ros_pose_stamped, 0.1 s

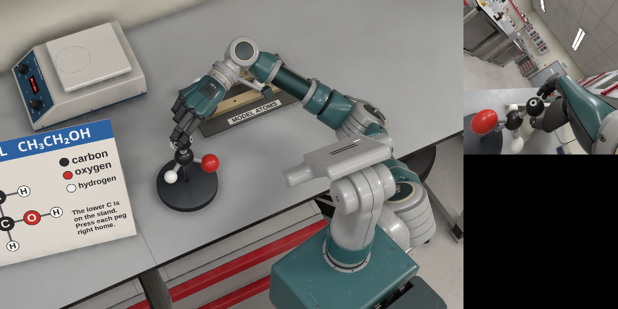R 547 -1 207, 8 63 -77, -40 73 55, 49, tips 15 14 124, 24 78 126, 6 78 125, -10 40 62, -22 40 56. Camera -275 477 1528, 45 -33 -83, -61 -79 -1
pose: {position: {x: 0.5467, y: -0.0010, z: 0.2075}, orientation: {x: -0.182, y: 0.924, z: 0.319, w: 0.105}}
gripper: {position: 0.0490}
thumb: {thumb_x: 0.0150, thumb_y: 0.0141, thumb_z: 0.1245}
index: {index_x: 0.0238, index_y: 0.0780, index_z: 0.1255}
middle: {middle_x: 0.0061, middle_y: 0.0783, middle_z: 0.1255}
ring: {ring_x: -0.0103, ring_y: 0.0401, ring_z: 0.0622}
little: {little_x: -0.0217, little_y: 0.0398, little_z: 0.0563}

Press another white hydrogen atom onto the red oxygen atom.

pose: {position: {x: 0.5458, y: -0.0067, z: 0.2209}, orientation: {x: -0.182, y: 0.924, z: 0.319, w: 0.105}}
gripper: {position: 0.0586}
thumb: {thumb_x: 0.0152, thumb_y: 0.0099, thumb_z: 0.1245}
index: {index_x: 0.0238, index_y: 0.0840, index_z: 0.1255}
middle: {middle_x: 0.0061, middle_y: 0.0843, middle_z: 0.1255}
ring: {ring_x: -0.0103, ring_y: 0.0401, ring_z: 0.0642}
little: {little_x: -0.0219, little_y: 0.0402, little_z: 0.0576}
